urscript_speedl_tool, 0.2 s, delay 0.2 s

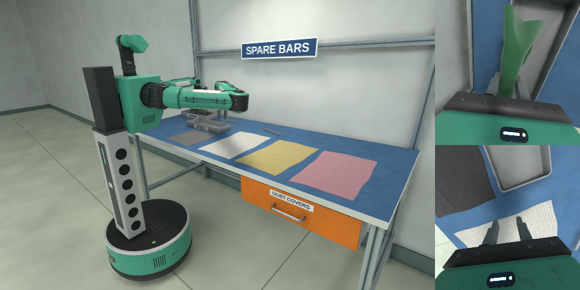R 14 406 1545, -1 100 0, 81 1 59, 40. L -175 419 2153, 10 99 10, -69 14 -71, 32. Base. Camera 1332, -2 36 93, 100 5 0

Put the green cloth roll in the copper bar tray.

speedl(in_tool([0.000, 0.000, 0.000, 0.00, 0.00, 0.00]), a=5) # right
rq_move(163) # right
speedl(in_tool([0.003, 0.009, 0.049, 0.11, -0.04, 0.01]), a=5) # left
rq_move(202) # left
set_base([0.000, 0.000, 0.00])
